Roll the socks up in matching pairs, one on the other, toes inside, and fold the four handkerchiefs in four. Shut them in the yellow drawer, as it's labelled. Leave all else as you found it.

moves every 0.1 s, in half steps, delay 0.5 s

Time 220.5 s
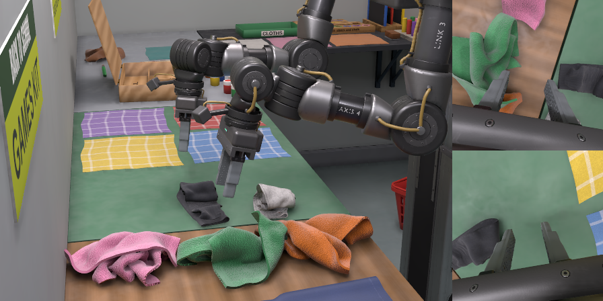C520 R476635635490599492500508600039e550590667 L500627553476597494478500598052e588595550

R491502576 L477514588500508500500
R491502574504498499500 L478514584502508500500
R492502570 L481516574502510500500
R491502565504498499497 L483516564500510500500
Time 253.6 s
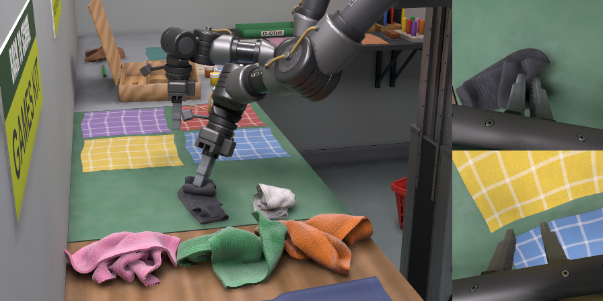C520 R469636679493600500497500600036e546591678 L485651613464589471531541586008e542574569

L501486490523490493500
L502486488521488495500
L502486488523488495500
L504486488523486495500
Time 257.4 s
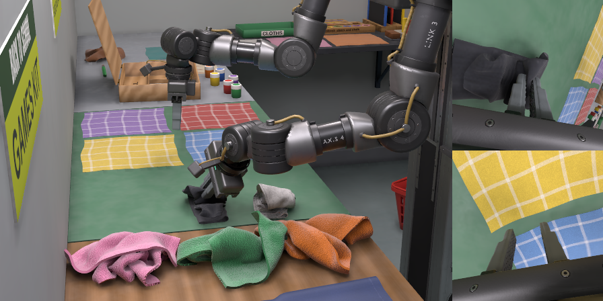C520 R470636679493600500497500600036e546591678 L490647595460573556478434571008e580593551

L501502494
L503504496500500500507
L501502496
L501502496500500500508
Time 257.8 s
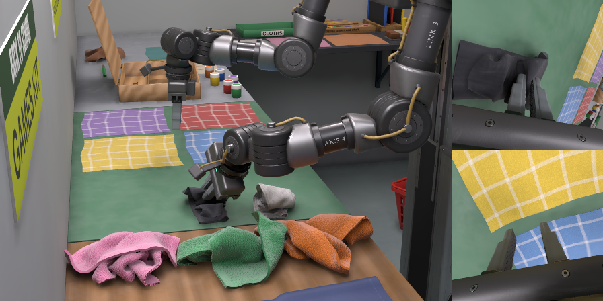C520 R470636679493600500497500600036e546591678 L490647593460572557478432570008e581593550

L500502498
L502502498
hold
hold
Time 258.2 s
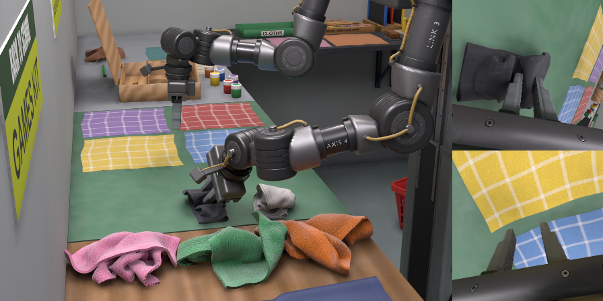C520 R470636679493600500497500600036e546591678 L490648592459570558479431569016e581593549

L503496496
L505492491500500500503
L510484483
L515478478500500500504
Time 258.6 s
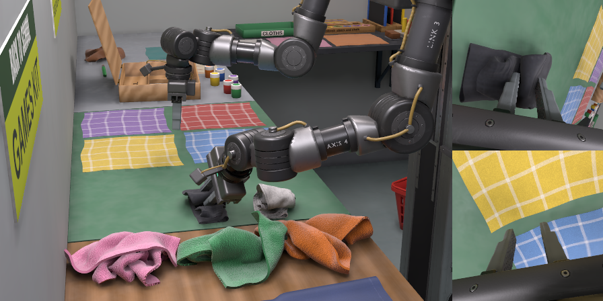C520 R469636679493600500497500600036e546591678 L491648592460570558479431569024e581593549

L518474476
L517474478
L513476482
L508480487500500500505
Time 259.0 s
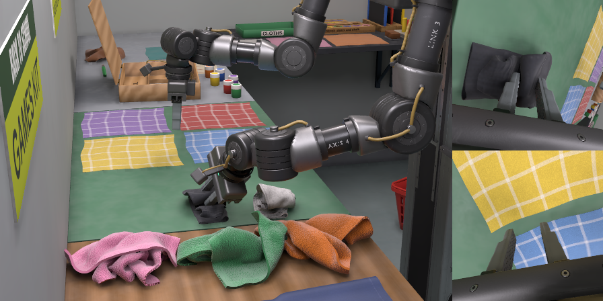C520 R469636679493600500497500600036e546591678 L491647591459570558479431569024e582593548

L503484496494500499500
L497488504488500496504
L494488511479502495500
L494490513473502494500
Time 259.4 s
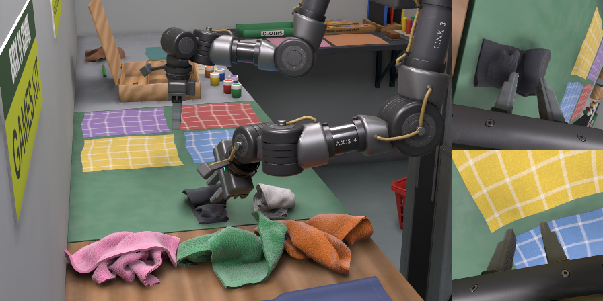C520 R470636679493600500497500600036e546591678 L494642586459570558478431569028e585594545

L494492511471502494500
L495494509472502496503
L495494509476502497500
L497496510477502495500
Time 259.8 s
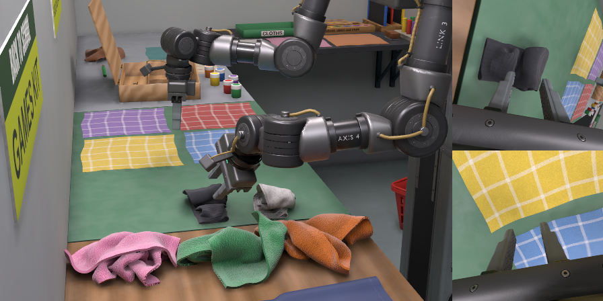C520 R470636679493600500497500600036e546591678 L495639585460573555478434572037e585594544

L497496510475500494500
L495496509475500494503
L494496511475502494500
L494496511474502496500
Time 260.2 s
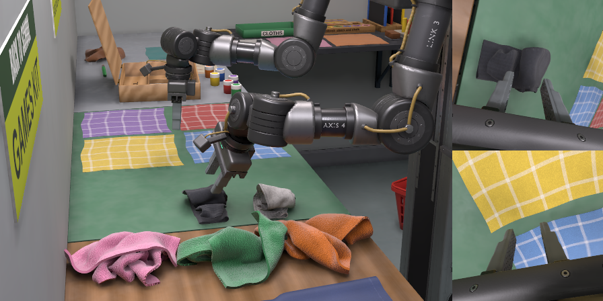C520 R469636679493600500497500600036e546591678 L494637587464584540477450583040e580593547

L497498510474502496500
L497496508477500495504
L497496510477500495500
L497498510477502495503
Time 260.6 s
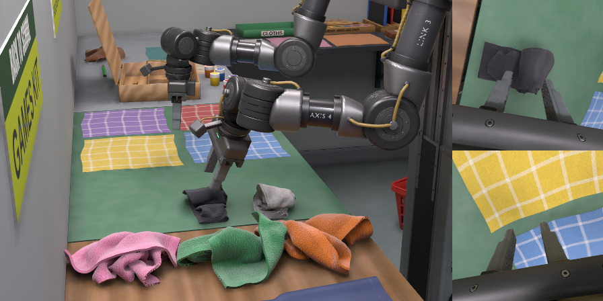C520 R469636679493600500497500600036e546591678 L493636589467591526475466591043e575592551

L494498511473502494500
L494498511469502493504
L494496511474500496500
L497496506482500497500
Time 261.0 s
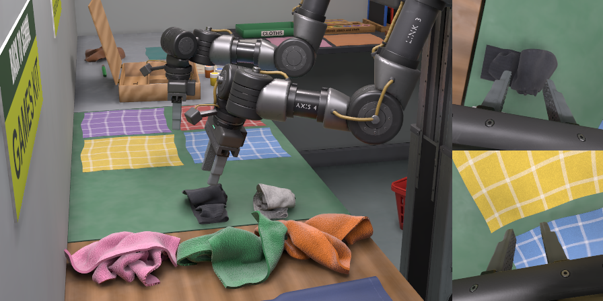C520 R470636679493600500497500600036e546591678 L492636591470595510476483595047e570591555

L500498502
hold
hold
L500500502496502499503
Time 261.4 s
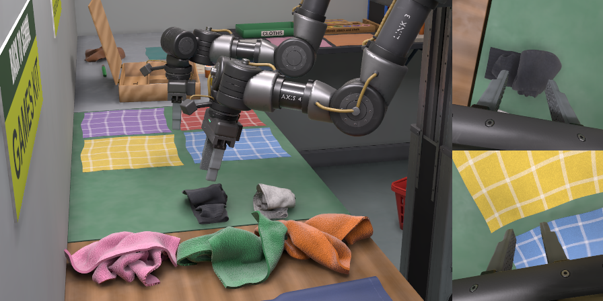C520 R470636679493600500497500600036e546591678 L491635593474596491476502597054e563588559

L499502506492506499504
L497504510488510496500
L498508512485512494503
L498510516481514493500
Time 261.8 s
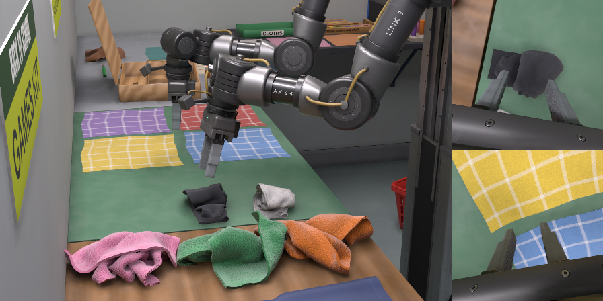C520 R470636679493600500497500600036e546591678 L491635594475596484477510597054e560587561

L497510518479516495503
L497510520477516495500
L497512520477518493500
L496514516479516493500
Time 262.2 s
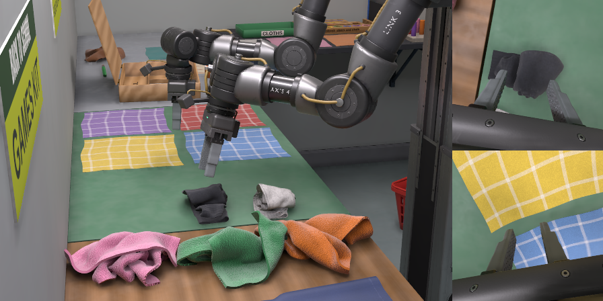C520 R470636679493600500497500600036e546591678 L490636595476595479481517597061e557585563

L496514514483514493504
L499516510488510496500
L501516508492508497500
L500520502e483484508
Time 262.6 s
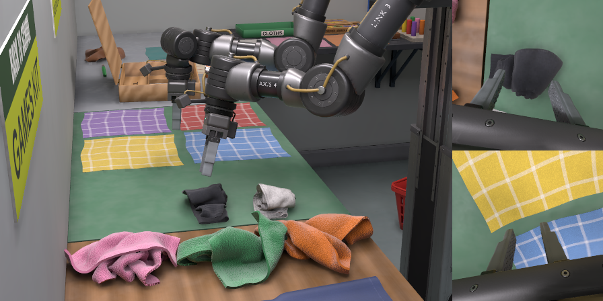C520 R469636679493600500497500600036e546591678 L490638598477592469491530595064e551582565

L500524498
L499530496500500500500
L501532494
L501528494
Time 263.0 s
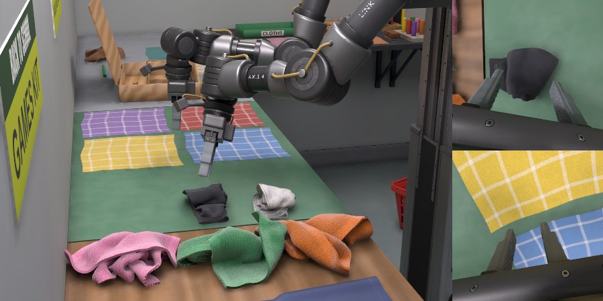C520 R469636679493600500497500600036e546591678 L489641601477588459503543590068e544576570

L501522496500500500491
L500516498
L500510498500500500484
L501510496
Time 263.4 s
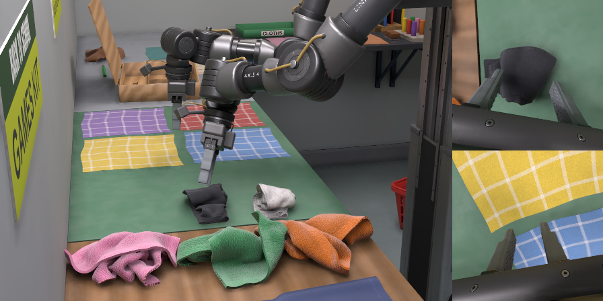C520 R469636679493600500497500600036e546591678 L489646601477588458504544590068e542574571

L499506496500500500490
L499508494500500500490
L499504496500500500495
L499504494
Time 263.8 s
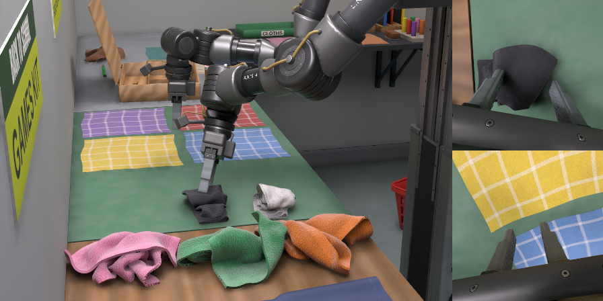C520 R470636679493600500497500600036e546591678 L489650601477588458504544590063e541573570

L499502496500500502490
L499502494500500502490
L501500496500500500494
L501500494
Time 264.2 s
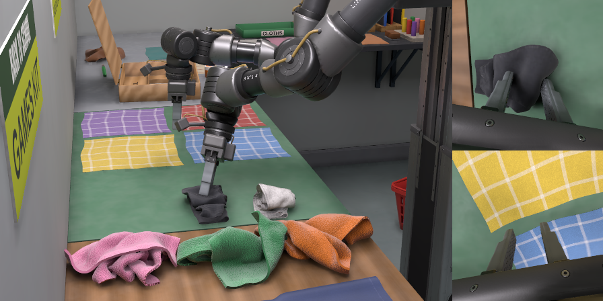C520 R470636679493600500497500600036e546591678 L489651600478588458504544590037e541573570

L501500494500500500490
L501500494500500500491
L501500496500500500491
hold
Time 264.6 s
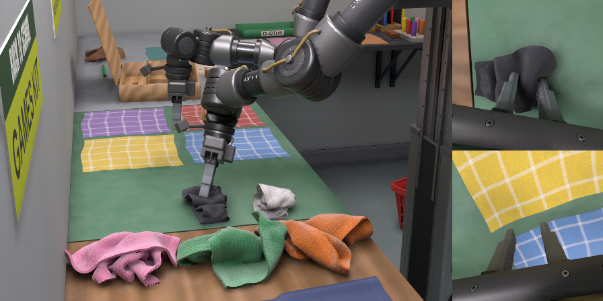C520 R469636679493600500497500600036e546591678 L489652599477588458504544590027e541574569

L501500496
L501500496500500500495
L500500498500500500495
L500500498500500500495
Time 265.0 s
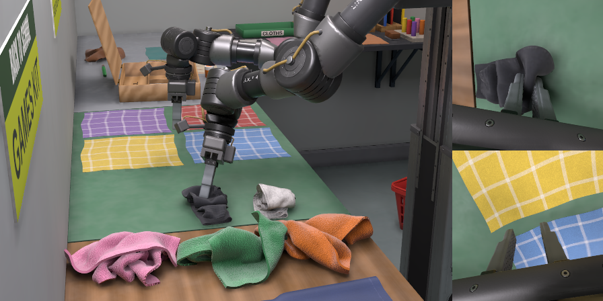C520 R470636679493600500497500600036e546591678 L489652598477588458504544590013e541574568

L500500498500500500495
L498502498500500500495
hold
L500500500
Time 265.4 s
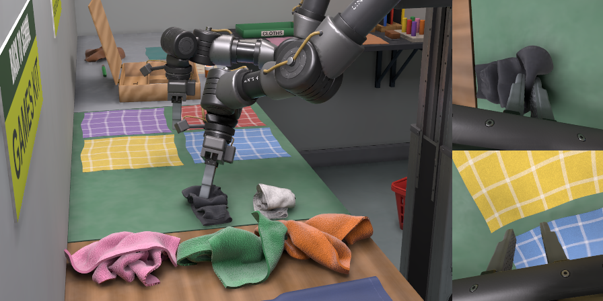C520 R470636679493600500497500600036e546591678 L489651598477588458504544590010e541574568

hold
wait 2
L499500506502498500500
L496500514506498501500
L494498525510498503500
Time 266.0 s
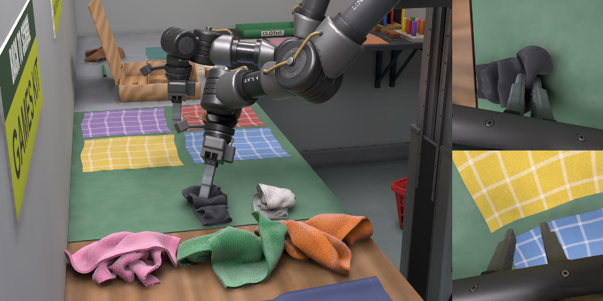C520 R470636679493600500497500600036e546591678 L489651598477588458504544590009e541574568

L493494533514496504500
L493494537518494505500
L493492535520494505500
L496492530519496507500
L497492520519494507500
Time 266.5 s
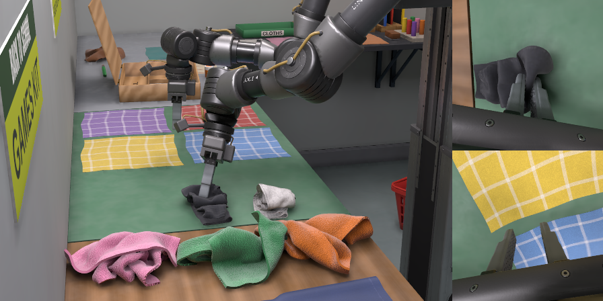C520 R470636679493600500497500600036e546591678 L489651599477588459503542591009e541574568

L499490508521494505500
L500488500524494503500
L503486494526494502500e516516456
L503484490528492502500
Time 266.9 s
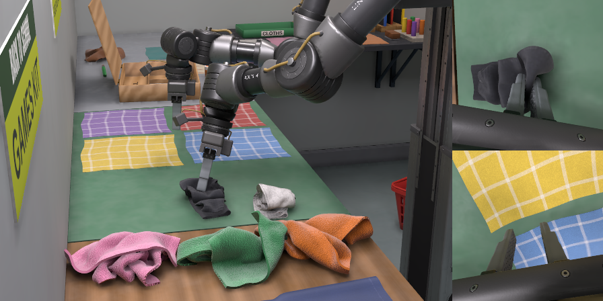C520 R469636679493600500497500600036e546591678 L487650606475592469499531595009e541574569

L504484488528492502500
L504484486528492502500
L504484486530492504500
L506488485530492504500
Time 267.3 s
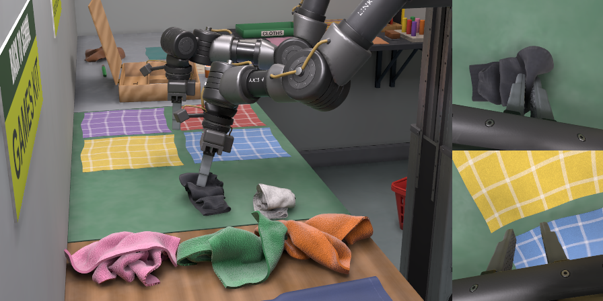C520 R470636679493600500497500600036e546591678 L487647608473595484493514599009e545578561

L507490483530492502500
L505492479530492500500
L506494475532492501500
L508494471532494501500
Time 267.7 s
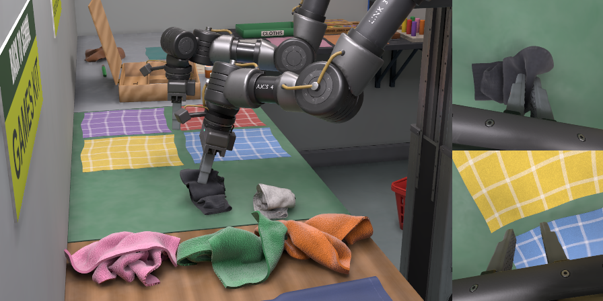C520 R469636679493600500497500600036e546591677 L488644606472596500488497599009e549580554

L508494471530494500500
L506494473526494500500
L505496479522496501500
L504498484514496500500
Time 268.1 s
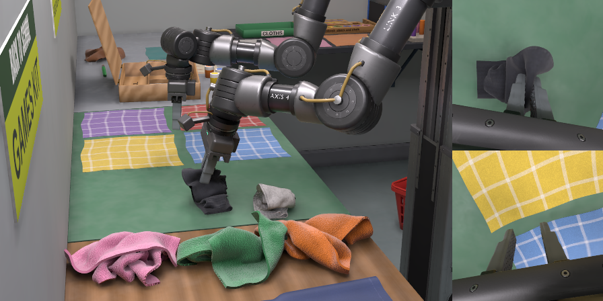C520 R469636679493600500497500600036e546591678 L489642602470594518483476596009e556584545

L503500494508498499500
hold
L500500500
hold
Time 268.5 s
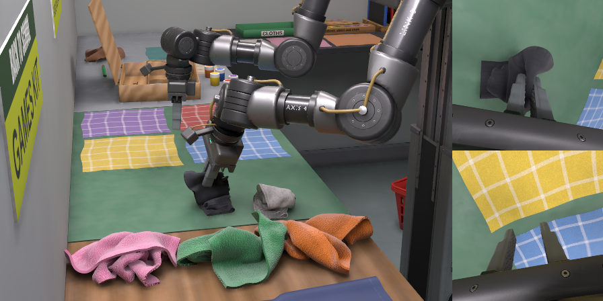C520 R470636679493600500497500600036e546591678 L490641596469588535479458588009e564586536

hold
hold
hold
hold
hold
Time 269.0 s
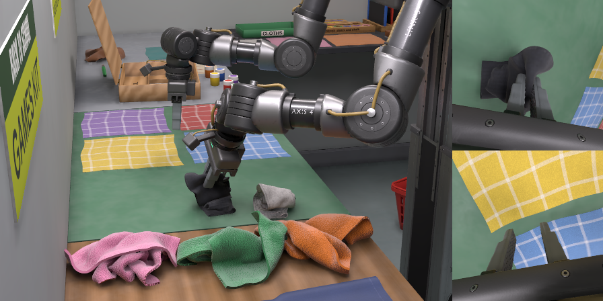C520 R469636679493600500497500600036e546591678 L491641595469587539478454586009e567586533

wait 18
L503500494504498501500
L506502489508498503500
L509504481514498504500
L512506475518496505500
L510508471518496505500e537500467
L512510475518496505500
L509512477516496504500
L509514481516496504500
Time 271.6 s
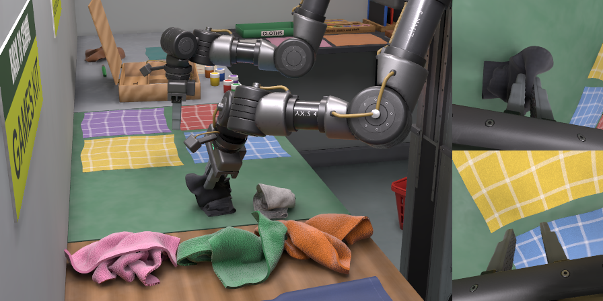C520 R469636679493600500497500600036e546591678 L491641593467585541478451584009e568586532

L507514483514498504500
L507514483512498504500
L506514485508498503500
L503510490506498503500
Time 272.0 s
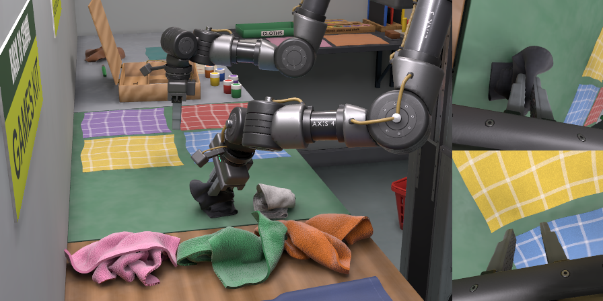C520 R469636679493600500497500600036e546591678 L494644587463578551477439576009e577587526

L503506496
hold
hold
hold
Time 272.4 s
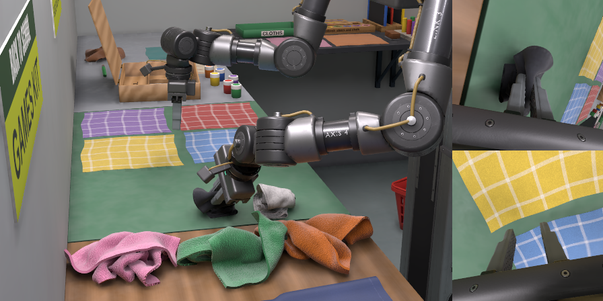C520 R470636679493600500497500600036e546591678 L495646584461573556478433571009e581587524

hold
hold
hold
hold
hold
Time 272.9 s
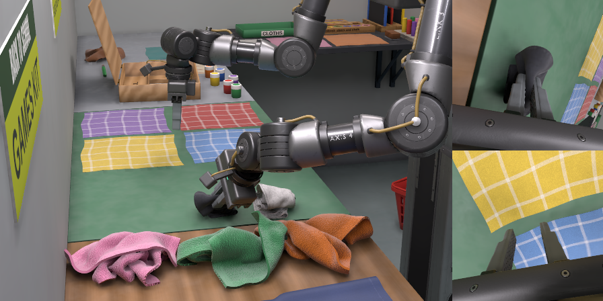C520 R470636679493600500497500600036e546591678 L496647583460572557478432570009e582587524

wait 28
L500500500500500500509
hold
L500500498500500500510
L500502498500500500505
L503504496500500500505
L503504496
L503502496500500500509
L503496492
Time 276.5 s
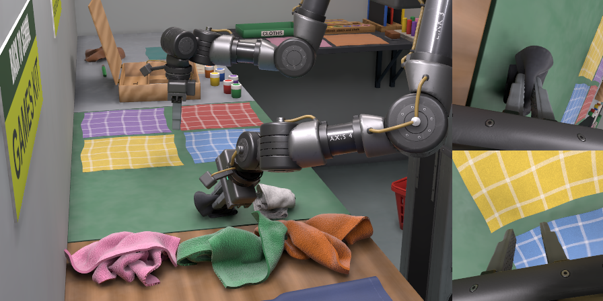C520 R470636679493600500497500600036e546591678 L496647583460572557478432570019e582587524

L508490489496502499500
L510482483492502497500
L513474480488502496500
L516468476486502496500
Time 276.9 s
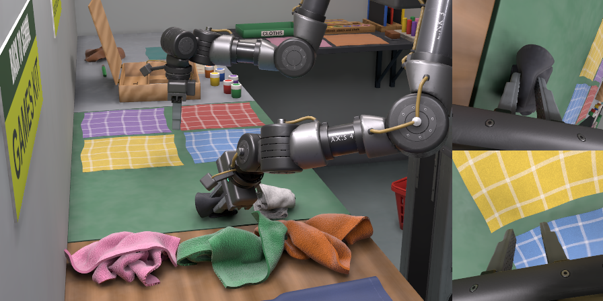C520 R470636679493600500497500600036e546591678 L496648583460572557478432570025e582587523

L515468478484504496503
L512468484482504495500
L507470491481504493506
L504472501477504493500
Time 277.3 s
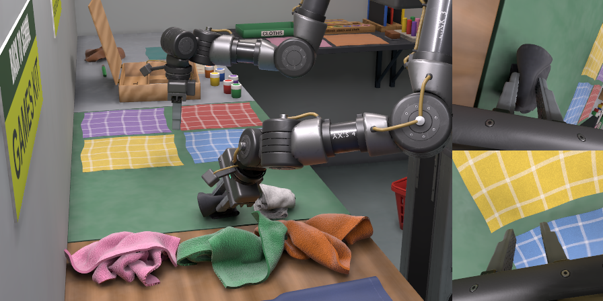C520 R470636679493600500497500600036e546591678 L498644579462575554478436574025e583586520

L499476508473504492500
L496480514473502492500
L496484514477502495500e435482515
L498486512479502495500e432474506
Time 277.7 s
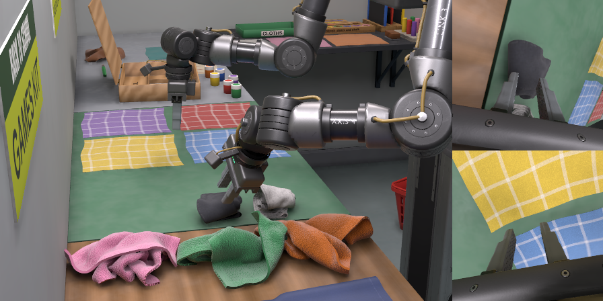C520 R470636679493600500497500600036e546591678 L501639576465581546478445580031e582584517

L499488510479502495505e428470508
L498488512479502493500e425468515
L496490512481502493500e429468518
L497492508486502496500e454478514
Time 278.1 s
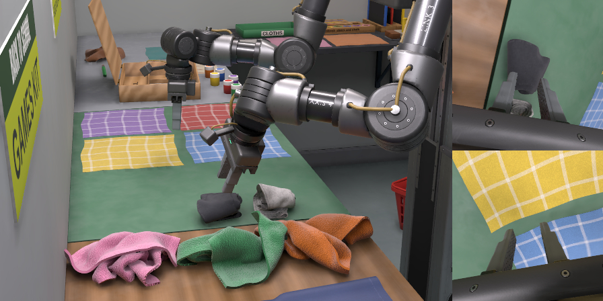C520 R469636679493600500497500600036e546591678 L500634578470590532477461589031e572582519

Le481490505
L502500500
hold
hold
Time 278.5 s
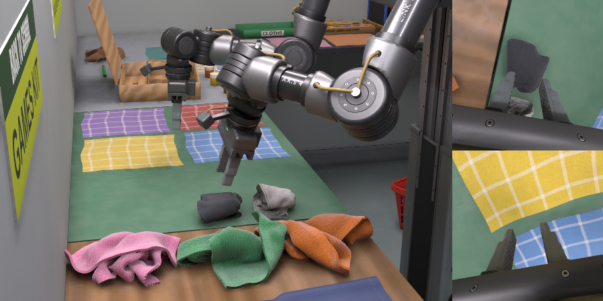C520 R470636679493600500497500600036e546591678 L500632580474595518477476594036e558577520

hold
hold
B498500500
B492500500
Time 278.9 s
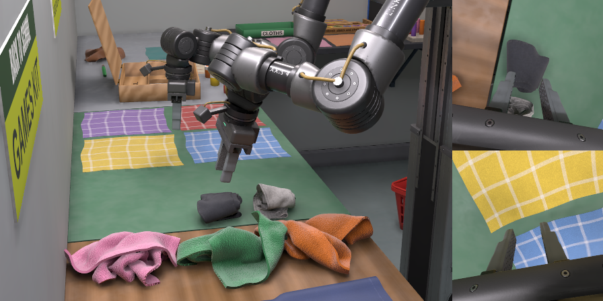C520 R470636679493600500497500600036e546591678 L500631580475596514477480595036e552573522

B483500500
B473500501
B465500503
B458500504
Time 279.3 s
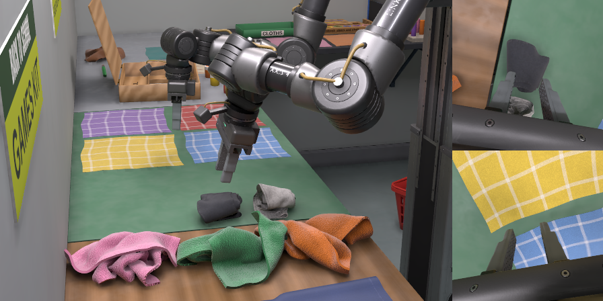C520 R469636679494600500497500600036e546591678 L500631581475596514477480595036e552574522

B451499503
B444499502
B439500500
B436500499
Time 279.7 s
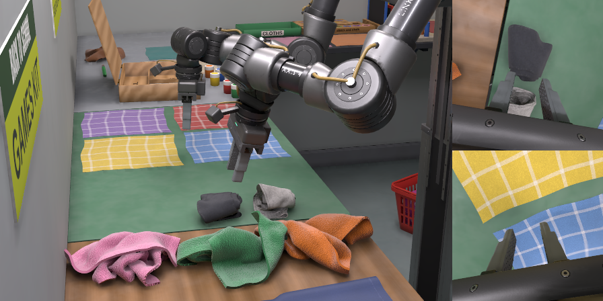C520 R478637681494600500498500600036e553591679 L508631583475596515478480595036e558574524

B433500500
B432500500
B432500500
B433500500
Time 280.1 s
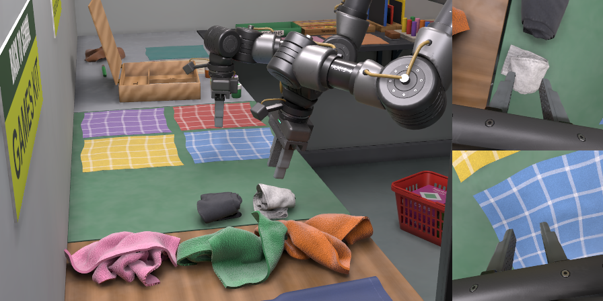C520 R500636685494600500497500600036e574591683 L530631586475596514477480595036e580574528

B436500500
B438500500
B443500500
B449500500
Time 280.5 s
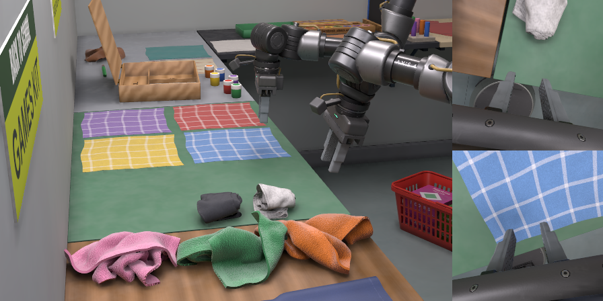C520 R530636691493600500497500600036e603591689 L560631593475596514477480595036e609574534

B455500500
B464500500
B472500500
B480500500
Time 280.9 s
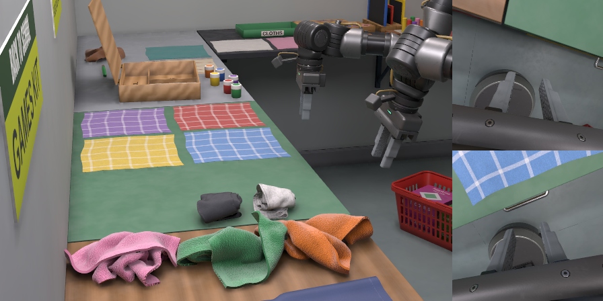C520 R558636697493600500497500600036e631591695 L588631598475596514477480595036e637574539

B489500499
hold
hold
hold
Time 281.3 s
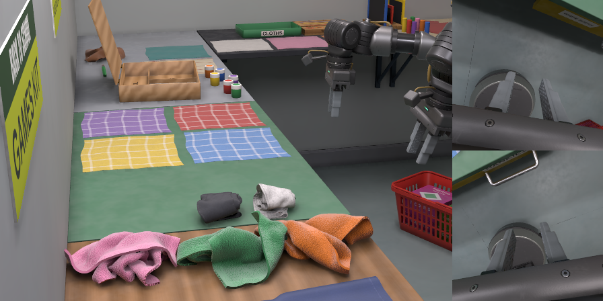C520 R576636700493600500497500600036e651591699 L606631602475596514477480595036e657574543

hold
hold
hold
hold
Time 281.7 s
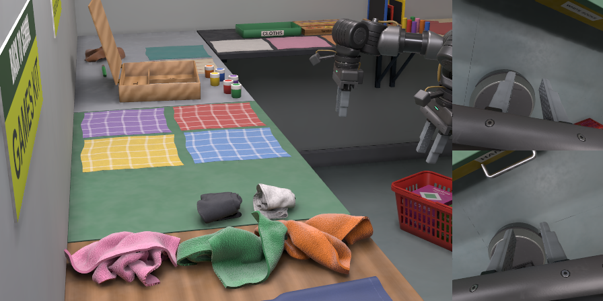C520 R579636701493600500497500600036e656591700 L610631602475596514477480595036e662574544

hold
hold
R500498500500498500500
R502496498502490502500
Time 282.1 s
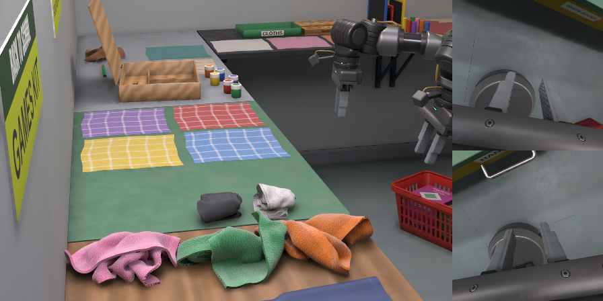C520 R580636701493600500497500600036e656591700 L610631603475596514478480595036e662574544

R501494496506480503500
R501492492507470505500e512506512
R502488488509458505500e520508515
R504486482511448506500e524508517
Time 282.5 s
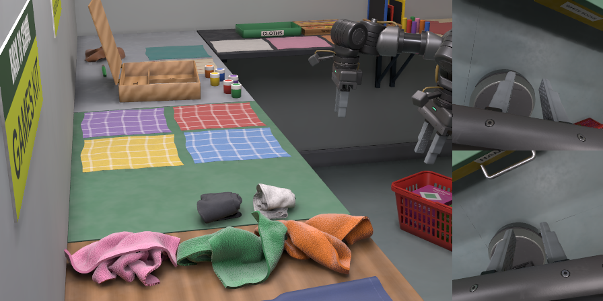C520 R579636701494600500497500600036e656591700 L609631603475596514478480595036e662574544

R507482477513440506500e524508517
R513482467513432508500e528508518
R520484460513426506500e533508521
R529488454514422504500e535508523
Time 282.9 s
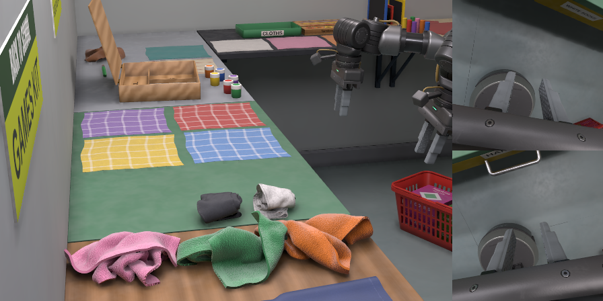C520 R580635700491600502481496598036e657591701 L609631603475596514478480595036e662574544

R545494450514420502500e541510522
R562502446512422498500e550510521
R580510445509426493500e556508518
R592516446505432491500e560506517
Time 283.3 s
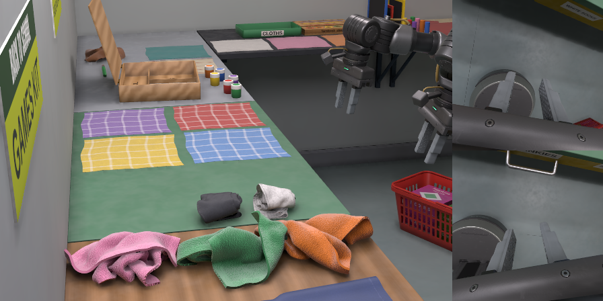C520 R582631694484599506441486580036e662593704 L609631603475596514478480595036e662574544

R598518449504440488500e561504515
R595516457502448488500e555502512
R584512463500456488500e547502509
R567510471497466490500e537500507
